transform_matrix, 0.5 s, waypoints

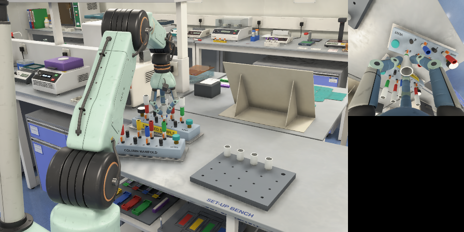R 533 231 187, 0 0 -100, -24 97 0, 18, tips 0 -16 146, 15 9 146, -15 9 146. Base. Camera -403 -520 635, 74 56 -37, 59 -81 -4
matrix: -0.971 -0.239 0.003 0.533 -0.239 0.971 0.003 0.231 -0.003 0.002 -1.000 0.187; gripper: 0.018; thumb: 0.000 -0.016 0.146; index: 0.015 0.009 0.146; middle: -0.015 0.009 0.146
base: 0.000 0.000 0.000

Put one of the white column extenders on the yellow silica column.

matrix: -0.971 -0.239 0.002 0.516 -0.239 0.971 0.009 0.339 -0.004 0.008 -1.000 0.190; gripper: 0.003; thumb: 0.000 0.004 0.135; index: -0.011 -0.006 0.129; middle: 0.012 -0.006 0.128
